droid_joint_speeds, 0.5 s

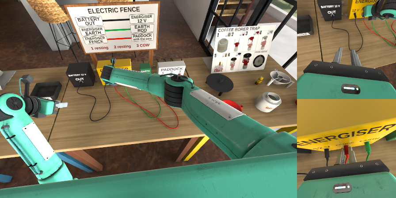R joints 67 -11 -89 41 -143 59 68, 776 131 58, 59 0 -81, 0 -100 0, 13. L joints 12 4 23 131 26 -111 153, 511 340 203, 59 -21 -78, -34 -94 0, 29. Torso joints 709. Base. Camera 127 -7 692, 60 -7 -80, -11 -99 0

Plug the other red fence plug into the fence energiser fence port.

[0.00, -0.04, 0.01, -0.09, 0.02, -0.04, -0.05, 1.00, 0.00, 0.00, 0.00, -0.01, 0.00, 0.00, 0.00, 0.74, 0.000, -0.001, 0.000, 0.000]
